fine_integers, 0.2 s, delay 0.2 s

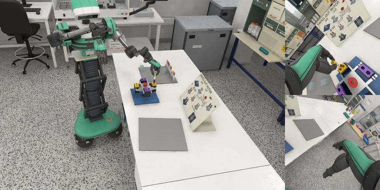R 556 -44 454, 0 0 -100, 100 0 0, 96, tips 15 -12 123, 21 106 124, 4 106 125, -13 107 122, -28 104 102. L 590 383 238, 0 1 -100, -50 -87 -1, 3, tips 15 -34 124, 16 -59 125, 7 -45 63, -10 -43 56, -22 -42 51. Base. Camera 1930 -483 1245, -69 39 -61, 46 89 5
55641,-4380,45421,22199,22204,27,9600,1494,-1202,12307,2112,10563,12424,394,10632,12533,-1255,10667,12163,-2816,10435,10223,59028,38269,23819,-30277,8074,51,299,1540,-3408,12412,1600,-5913,12538,654,-4503,6281,-1037,-4256,5592,-2190,-4175,5102,0,0,0

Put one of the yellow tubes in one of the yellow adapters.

55624,-4354,45431,22197,22204,27,9600,1492,-1200,12307,2113,10562,12425,393,10631,12533,-1256,10666,12164,-2816,10434,10224,59077,38258,22038,-30245,8065,87,0,1641,-4412,12104,1747,-4874,12207,649,-4450,6310,-1058,-4281,5556,-2151,-4175,5109,-11,17,1
